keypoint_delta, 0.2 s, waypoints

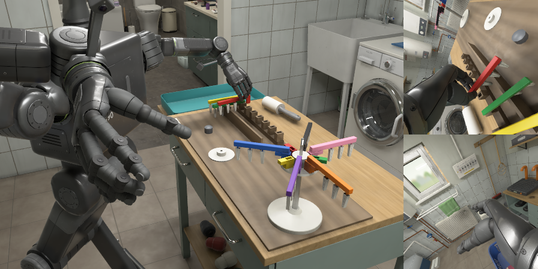R -50 217 368, 84 42 -34, -34 -8 -94, 96, tips 15 -12 123, 21 106 124, 4 106 125, -13 107 122, -28 104 102. L 146 612 1469, 38 91 12, -30 0 95, 7, tips 16 -36 124, 21 -59 125, 4 -58 126, -12 -52 122, -28 -54 109. Base. Camera 724, -1 47 88, 100 3 0

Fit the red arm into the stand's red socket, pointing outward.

R500500500499500500499500500 L500467500503500493498500507t500489496i499507498m500505498r500500500l500500500
